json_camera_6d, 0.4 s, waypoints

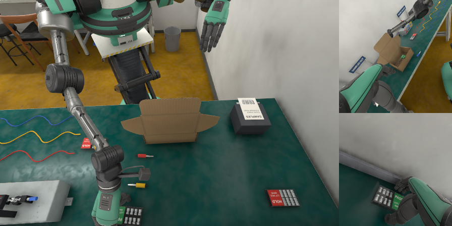R -146 321 495, 10 63 77, -19 77 -61, 73, tips 15 2 125, 21 89 125, 4 91 125, -12 92 122, -27 82 109. L 153 -297 641, 1 58 81, 42 -74 53, 96, tips 15 14 122, 21 -104 125, 4 -108 125, -13 -109 121, -28 -106 101. Base. Camera 606, -1 -58 -81
{"right": {"position": [-0.146, 0.321, 0.495], "rotation": [0.977, 0.084, -0.195, -0.188, 0.769, -0.611], "gripper": 0.073, "thumb": [0.015, 0.002, 0.125], "index": [0.021, 0.089, 0.125], "middle": [0.004, 0.091, 0.125], "ring": [-0.012, 0.092, 0.122], "little": [-0.027, 0.082, 0.109]}, "left": {"position": [0.153, -0.297, 0.641], "rotation": [-0.909, -0.334, 0.250, 0.417, -0.740, 0.528], "gripper": 0.096, "thumb": [0.015, 0.014, 0.122], "index": [0.021, -0.104, 0.125], "middle": [0.004, -0.108, 0.125], "ring": [-0.013, -0.109, 0.121], "little": [-0.028, -0.106, 0.101]}, "base": [0.000, 0.000, 0.000]}

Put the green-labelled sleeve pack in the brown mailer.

{"right": {"position": [-0.146, 0.326, 0.501], "rotation": [0.977, 0.083, -0.196, -0.188, 0.767, -0.613], "gripper": 0.050, "thumb": [0.015, 0.008, 0.124], "index": [0.021, 0.079, 0.125], "middle": [0.004, 0.082, 0.125], "ring": [-0.012, 0.083, 0.122], "little": [-0.027, 0.073, 0.109]}, "left": {"position": [0.153, -0.297, 0.641], "rotation": [-0.909, -0.335, 0.250, 0.417, -0.739, 0.528], "gripper": 0.096, "thumb": [0.015, 0.015, 0.122], "index": [0.021, -0.108, 0.123], "middle": [0.004, -0.108, 0.125], "ring": [-0.013, -0.109, 0.121], "little": [-0.028, -0.107, 0.101]}, "base": [0.000, 0.000, 0.000]}
